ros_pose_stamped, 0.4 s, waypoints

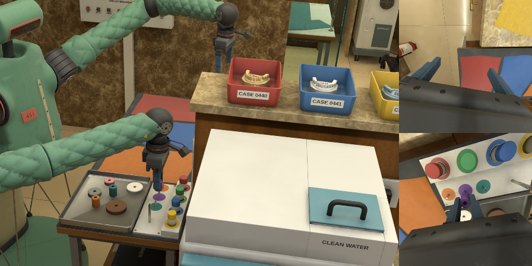R 756 -201 62, 0 0 -100, 24 -97 0, 22. L 699 502 183, 0 0 -100, 0 -100 0, 110. Base. Camera 1360 -1414 998, -32 81 -49, 92 39 4
right_pose: {position: {x: 0.7563, y: -0.2007, z: 0.0617}, orientation: {x: -0.993, y: -0.119, z: 0.000, w: 0.001}}
right_gripper: {position: 0.0216}
left_pose: {position: {x: 0.6993, y: 0.5018, z: 0.1834}, orientation: {x: 1.000, y: 0.000, z: -0.001, w: 0.000}}
left_gripper: {position: 0.1100}
base: {forward: 0.0000, left: 0.0000, turn_left: 0.000}

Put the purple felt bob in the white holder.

right_pose: {position: {x: 0.7589, y: -0.2018, z: 0.0577}, orientation: {x: -0.993, y: -0.119, z: -0.003, w: 0.001}}
right_gripper: {position: 0.0192}
left_pose: {position: {x: 0.6988, y: 0.5016, z: 0.1842}, orientation: {x: 1.000, y: 0.000, z: -0.001, w: 0.000}}
base: {forward: 0.0002, left: -0.0004, turn_left: 0.000}
